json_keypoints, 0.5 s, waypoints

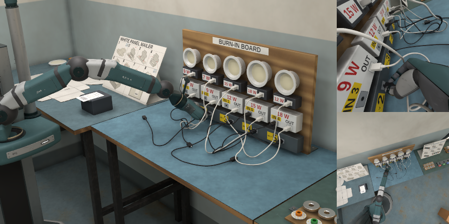R 511 696 47, -12 87 -48, 85 -16 -50, 3, tips 15 32 124, 16 56 126, 7 44 63. Base. Camera 1688 -684 802, -66 65 -38, 71 70 -5
{"arm": {"points": [524.8, 591.9, 105.1, 500.8, 698.0, 53.3, 520.7, 694.3, 41.6], "thumb": [14.9, 31.8, 124.2], "index": [16.0, 56.0, 125.7], "middle": [6.5, 44.5, 63.4]}, "base": [0.0, 0.0, 0.000]}

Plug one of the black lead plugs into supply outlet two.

{"arm": {"points": [522.8, 608.7, 104.4, 499.3, 714.4, 51.7, 516.3, 711.3, 41.7], "thumb": [18.3, 64.4, 111.1], "index": [23.0, 24.0, 109.7], "middle": [6.6, 45.5, 62.4]}}
